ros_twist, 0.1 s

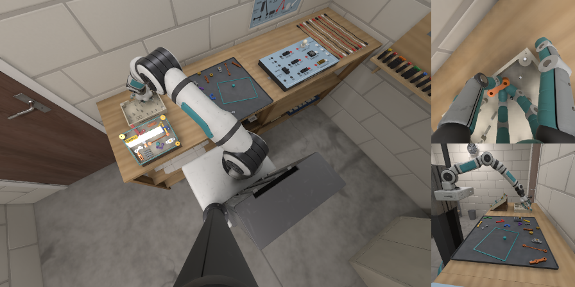R 782 226 33, 47 -2 -88, -88 8 -47, 10, tips 0 -15 147, 89 -29 145, 7 10 146, -8 10 146, -90 -29 145. Base. Camera -8 160 824, 31 -19 -93, -51 -86 0

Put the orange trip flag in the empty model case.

twist: {linear: {x: 0.000, y: 0.000, z: 0.000}, angular: {x: 0.00, y: 0.00, z: 0.00}}
gripper: {position: 0.000}
thumb: {thumb_x: 0.000, thumb_y: -0.099, thumb_z: 0.060}
index: {index_x: 0.000, index_y: 0.000, index_z: 0.000}
middle: {middle_x: 0.020, middle_y: 0.041, middle_z: 0.021}
ring: {ring_x: -0.020, ring_y: 0.040, ring_z: 0.021}
little: {little_x: 0.000, little_y: 0.000, little_z: 0.000}
cmd_vel: {linear: {x: 0.000, y: 0.000}, angular: {z: 0.00}}
